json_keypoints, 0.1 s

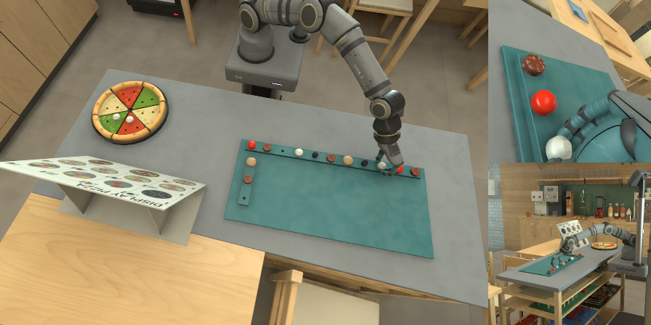R 465 498 32, 0 0 -100, 77 64 0, 18, tips 12 23 104, 18 55 106, 3 53 105. Base. Camera 880 164 763, -40 -11 -91, -24 97 -1
{"arm": {"points": [465.5, 498.6, 151.9, 450.6, 486.0, 32.0, 479.6, 510.3, 31.8], "thumb": [12.1, 23.4, 104.1], "index": [18.2, 54.8, 105.6], "middle": [3.1, 52.8, 104.9]}, "base": [0.0, 0.0, 0.000]}

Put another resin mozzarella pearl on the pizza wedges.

{"arm": {"points": [465.8, 498.7, 161.1, 456.7, 490.8, 41.2, 474.3, 505.6, 41.0], "thumb": [13.3, 32.6, 101.8], "index": [17.2, 46.8, 103.6], "middle": [3.2, 50.7, 104.0]}, "base": [0.0, -0.1, 0.000]}
